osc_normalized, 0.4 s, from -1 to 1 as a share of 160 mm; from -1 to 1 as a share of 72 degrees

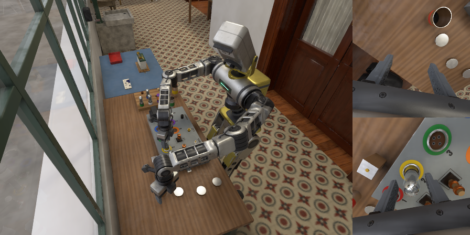R 477 42 119, 0 0 -100, -68 -73 0, 52. L 592 363 193, 0 0 -100, -90 -44 0, 68. Base. Camera 697 768 1020, -27 -68 -69, -92 38 -2

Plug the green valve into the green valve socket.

[0.006, -0.051, 0.258, 0.000, 0.000, 0.014, 0.06, 0.000, 0.000, 0.000, 0.000, 0.000, 0.000, -0.24, 0.000, 0.000, 0.000]
